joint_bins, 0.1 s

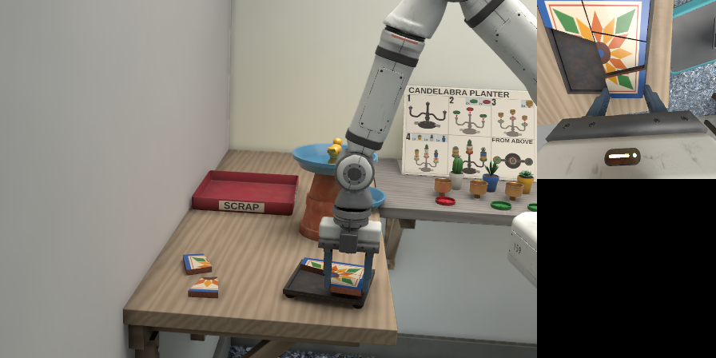R joints 10 40 124 1 16 94, 479 -72 45, 0 1 -100, -97 26 0, 60. Torso joints 524. Camera 730 1121 597, -8 -96 -28, -100 7 3

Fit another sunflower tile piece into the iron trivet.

128 129 128 128 127 127 119 128
